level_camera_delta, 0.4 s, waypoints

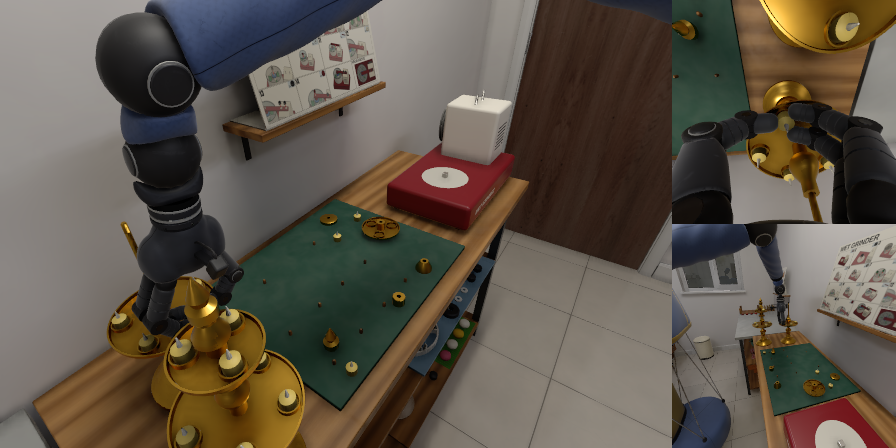R -228 418 371, -11 99 -2, -67 -9 -74, 10, tips 0 -18 158, 15 14 160, -15 15 160. Base. Camera 1373, -3 57 82, 100 5 0

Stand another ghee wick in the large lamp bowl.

R500500500500500500499t500499500i500501500m500501500 B500500500
